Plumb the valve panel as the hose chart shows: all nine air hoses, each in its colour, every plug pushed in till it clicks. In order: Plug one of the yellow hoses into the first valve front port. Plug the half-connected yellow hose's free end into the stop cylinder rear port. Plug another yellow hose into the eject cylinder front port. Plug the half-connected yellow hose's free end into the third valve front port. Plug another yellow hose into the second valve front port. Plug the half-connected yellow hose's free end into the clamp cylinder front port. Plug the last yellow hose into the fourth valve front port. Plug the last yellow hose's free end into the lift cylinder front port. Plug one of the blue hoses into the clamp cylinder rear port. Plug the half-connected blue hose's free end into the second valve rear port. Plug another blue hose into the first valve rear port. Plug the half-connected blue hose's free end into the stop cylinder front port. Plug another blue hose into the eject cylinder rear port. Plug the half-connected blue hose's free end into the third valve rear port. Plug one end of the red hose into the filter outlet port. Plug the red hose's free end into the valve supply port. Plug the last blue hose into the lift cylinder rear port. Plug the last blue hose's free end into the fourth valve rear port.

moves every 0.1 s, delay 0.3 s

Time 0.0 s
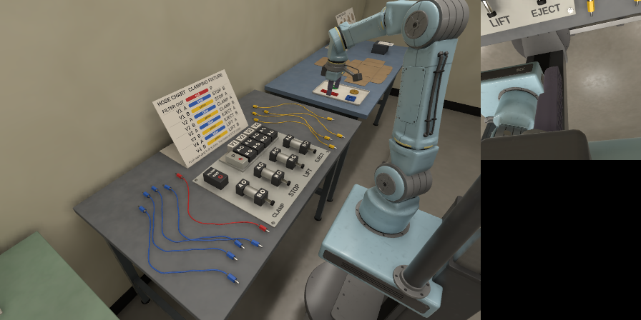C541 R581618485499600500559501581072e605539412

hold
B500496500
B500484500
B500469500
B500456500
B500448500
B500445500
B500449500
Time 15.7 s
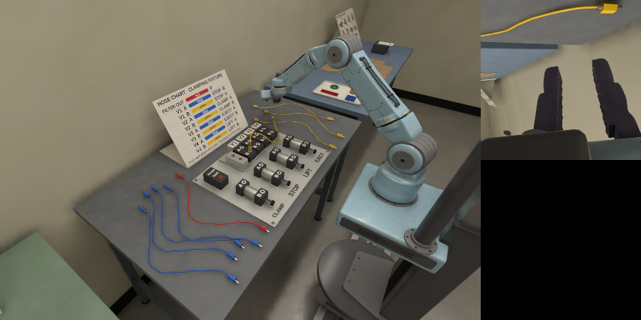C541 R536665565489571570401500485026e583577481

R516501463500507500500
R516512466500507500500e497490484
R510517479499505500500e496499495
R505515491
R501510498
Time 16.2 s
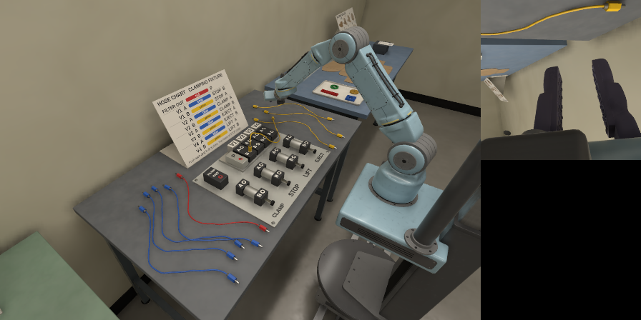C541 R542661553494570571400500492026e583568472

hold
R500500500
hold
R500501500
R498507502502501499500
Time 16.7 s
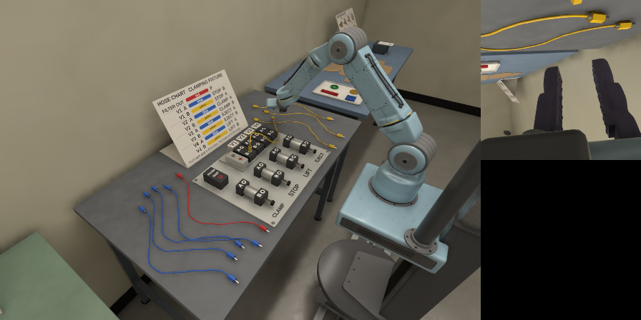C541 R544667547497571571400500496026e582569471

R496515505504503499500
R493525509507504500500
R494531512508504500500
R493531510507503500500
R496527507506502500500
R498518504504501500500
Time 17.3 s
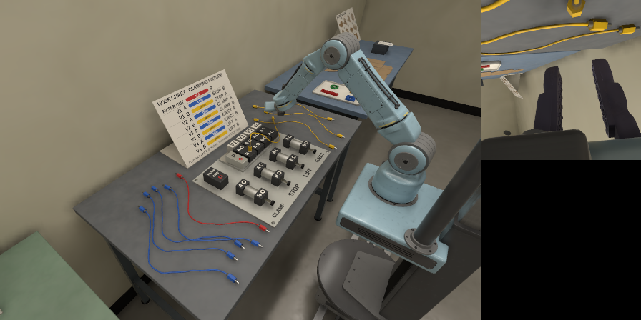C541 R543672548500568574400500499026e576575472

R499511503
R499504502501500500500
hold
R500500499
hold
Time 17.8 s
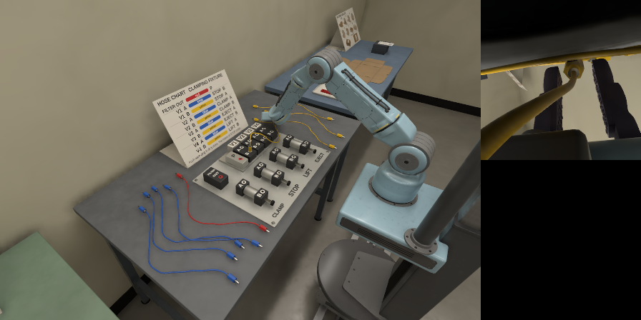C541 R541686553503560580400500504026e568587476

R500500500500500500474
hold
hold
hold
hold
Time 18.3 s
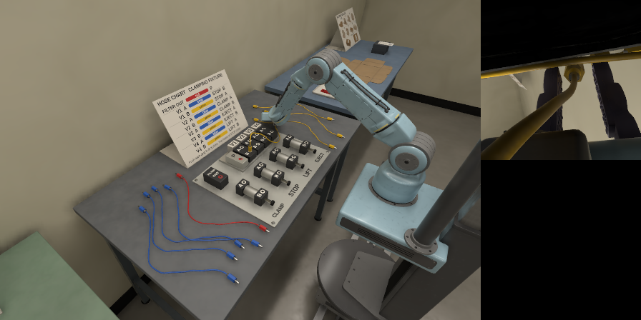C541 R541686553503559581400500504026e568588476

hold
hold
hold
R500494500499501500500
R500486498498502500500
R500476494497504501500
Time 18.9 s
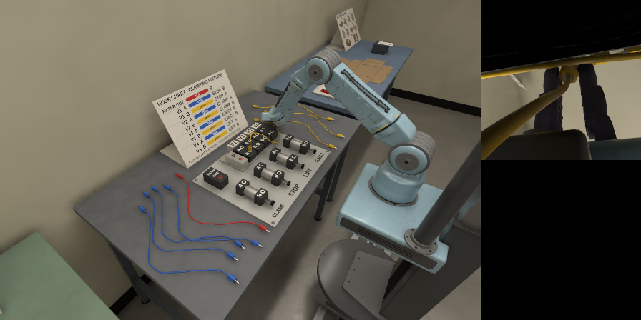C541 R541686553503559581400500504014e568588476

R499469488495507501500
R497467479492512502500e515473489
R496470470490516504500
R495472462488518505500
R493473455486520507500
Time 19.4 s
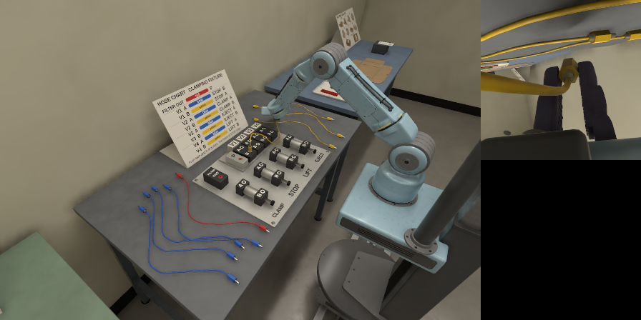C541 R541679551506562578400500508014e571580472

R491474450486522508500
R491476449487522509500
R490478446487521510500
R489479444486521511500
R489481442487521512500
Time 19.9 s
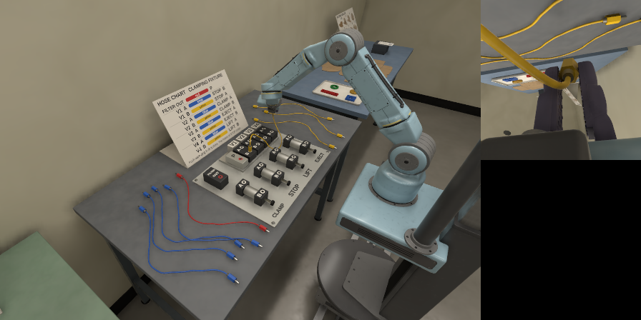C541 R537661529522580556410495544014e578568465

R488483440487521513500
R488486439488520514500
R488490442488519514500
R487494444489520515500
R487498448490520516500
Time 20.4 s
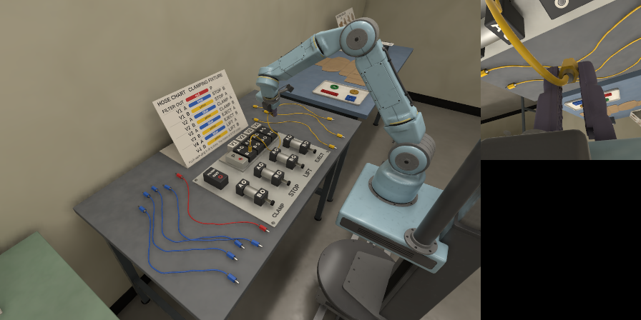C541 R531650498519595526435492576014e585558457

R486502451491520517500
R486506454491520517500
R486510457492520517500
R486513460494520517500
R488518465496518516500
